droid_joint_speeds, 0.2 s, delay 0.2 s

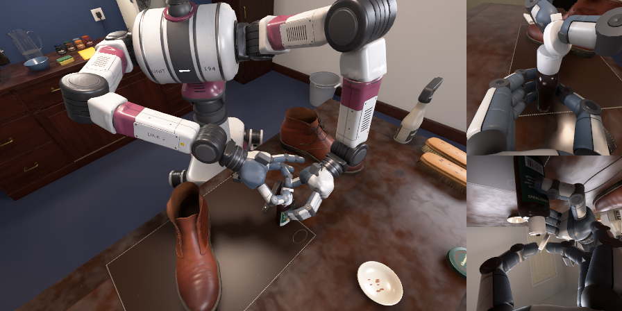R joints 109 -7 72 78 -89 -17 -77, 551 316 149, 13 82 -55, -98 21 7, 10, tips 0 -17 128, 23 80 144, 0 10 130, -23 85 141. L joints 135 33 -19 109 88 -67 -83, 553 315 64, 56 -71 -42, -79 -62 0, 23, tips 0 23 144, 23 -17 146, 0 -18 146, -23 -17 146. Torso joints 136. Camera 905 250 631, -69 -13 -71, -9 99 -9

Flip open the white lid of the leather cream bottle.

[0.00, 0.00, 0.00, 0.00, 0.00, 0.00, 0.00, 0.91, 0.000, -0.009, 0.002, 0.000, 0.022, -0.015, 0.000, 0.000, 0.000, 0.000, 0.023, -0.015, 0.00, 0.00, 0.00, 0.00, 0.00, 0.00, 0.00, 0.94, 0.000, 0.000, 0.000, 0.000, 0.000, 0.000, 0.000, 0.000, 0.000, 0.000, 0.000, 0.000, 0.000]
